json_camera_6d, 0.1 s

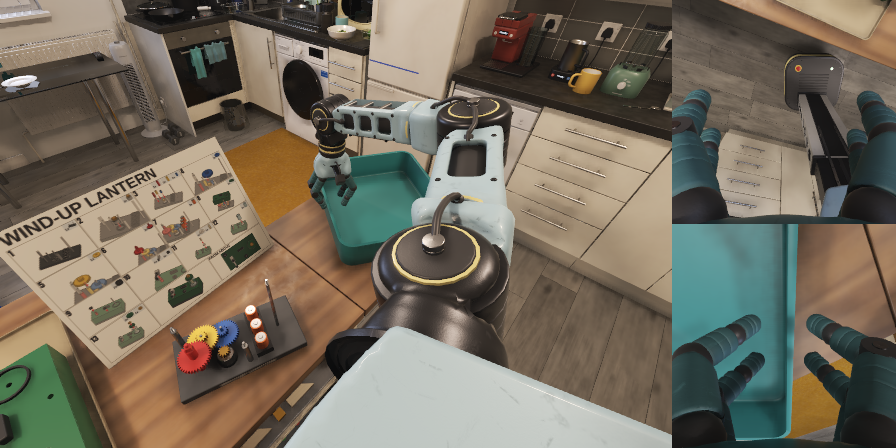R -10 -66 796, 0 72 70, -97 16 -17, 35, tips 18 -26 131, 19 26 131, -19 26 131, -19 -26 131. L -347 320 71, 0 72 70, 42 -63 65, 112, tips 19 66 131, 19 -66 131, -19 -66 131, -19 66 131. Base. Head -65 44. Camera 623, 0 -72 -70
{"right": {"position": [-0.010, -0.066, 0.796], "rotation": [0.237, 0.678, -0.696, -0.972, 0.162, -0.173], "gripper": 0.035, "thumb": [0.018, -0.026, 0.131], "index": [0.019, 0.026, 0.131], "middle": [-0.019, 0.026, 0.131], "ring": [-0.019, -0.026, 0.131]}, "left": {"position": [-0.347, 0.320, 0.071], "rotation": [-0.907, -0.293, 0.302, 0.421, -0.631, 0.652], "gripper": 0.112, "thumb": [0.019, 0.066, 0.131], "index": [0.019, -0.066, 0.131], "middle": [-0.019, -0.066, 0.131], "ring": [-0.019, 0.066, 0.131]}, "base": [0.000, 0.000, 0.000], "head": [-1.135, 0.769]}

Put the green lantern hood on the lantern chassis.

{"right": {"position": [-0.011, -0.062, 0.799], "rotation": [0.237, 0.678, -0.696, -0.972, 0.162, -0.173], "gripper": 0.036, "thumb": [0.019, -0.026, 0.131], "index": [0.019, 0.026, 0.131], "middle": [-0.019, 0.026, 0.131], "ring": [-0.019, -0.026, 0.131]}, "left": {"position": [-0.347, 0.319, 0.071], "rotation": [-0.907, -0.293, 0.302, 0.421, -0.631, 0.651], "gripper": 0.112, "thumb": [0.019, 0.066, 0.131], "index": [0.019, -0.066, 0.131], "middle": [-0.019, -0.066, 0.131], "ring": [-0.019, 0.066, 0.131]}, "base": [0.000, 0.000, 0.000], "head": [-1.135, 0.769]}
